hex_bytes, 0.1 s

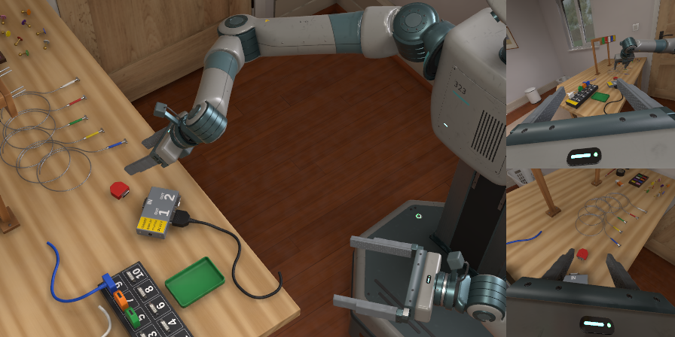R -277 1483 1177, -66 72 21, 37 6 93, 79. L 176 1332 776, -95 12 30, 30 4 95, 128. Camera 1614, 0 79 61, 100 1 0

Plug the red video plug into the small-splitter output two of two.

7A67958B874B83D8696A0800800801800800800000
